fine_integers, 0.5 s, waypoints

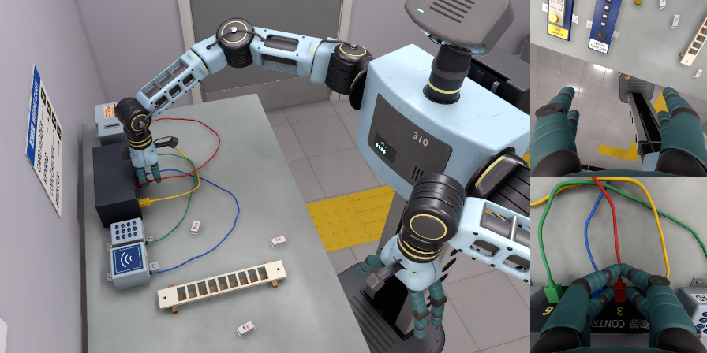R 513 -463 52, 0 0 -100, 29 96 0, 0, tips 18 -3 130, 19 6 132, -19 15 131, -19 -12 131. L 338 226 296, 0 0 -100, 0 -100 0, 112, tips 19 66 131, 19 -66 131, -19 -66 131, -19 66 131. Base. Camera 722 421 983, -37 -57 -74, -83 55 0
51265,-46331,5178,-4582,-31042,35,0,1841,-289,12984,1857,607,13157,-1857,1504,13062,-1857,-1157,13053,33835,22572,29560,31399,21,59,11170,1857,6611,13104,1857,-6607,13105,-1857,-6607,13105,-1857,6615,13101,0,0,0

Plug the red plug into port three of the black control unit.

52819,-46763,5087,-4669,-31208,51,0,1841,3204,9970,1857,-4210,7749,-1857,-3471,8367,-1857,3637,8273,34179,22487,29465,31408,22,5,11170,1857,6611,13104,1857,-6607,13105,-1857,-6607,13105,-1857,6615,13101,9,1,-1
